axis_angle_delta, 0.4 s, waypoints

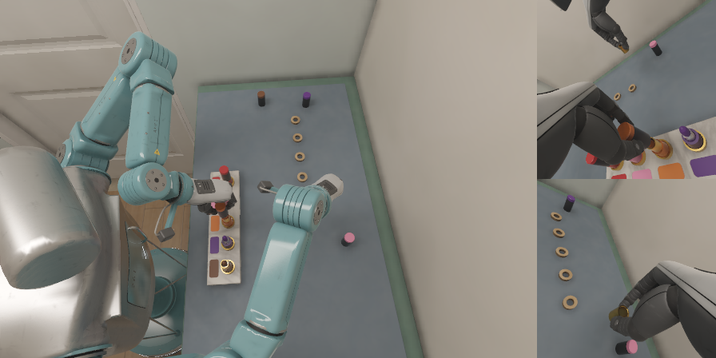R 660 1 153, 1 0 -100, 87 50 1, 5, tips 16 32 124, 15 60 125, 7 44 63. L 431 50 140, -1 0 -100, -99 -16 0, 10, tips 15 -28 124, 16 -62 126, 6 -45 63. Base. Camera 501 -217 799, 8 43 -90, 97 -24 -3

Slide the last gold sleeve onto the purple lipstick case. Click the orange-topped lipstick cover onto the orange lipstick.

right position: 0.0 0.0 0.0; gripper: 0.0; thumb: 0.1 1.5 -0.5; index: 0.2 -1.4 -0.5; middle: 0.0 0.0 0.0
left position: 0.0 0.0 -1.6; gripper: 0.0; thumb: 0.3 -1.6 -0.4; index: 0.1 1.5 -0.5; middle: 0.0 0.0 0.1
base: 0.0 0.0 0.0
